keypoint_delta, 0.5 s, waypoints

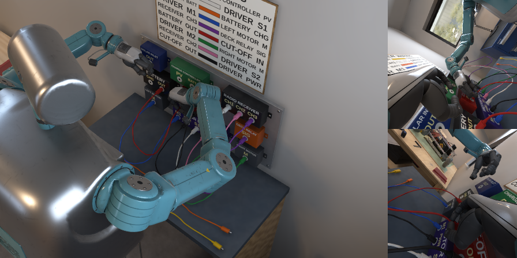R -44 1137 1110, 0 97 23, -70 -17 70, 0, tips 18 37 106, 19 54 108, 6 44 67. L -145 1030 1168, 62 77 -14, -59 57 57, 10, tips 17 -29 106, 18 -65 108, 6 -44 74. Base. Camera 1308, 0 74 67, 100 0 0

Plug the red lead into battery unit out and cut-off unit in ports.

R503502502510498503504497509t500504498i500496498m500501498 L501500500497503503502498498t500500500i499500500m500500500
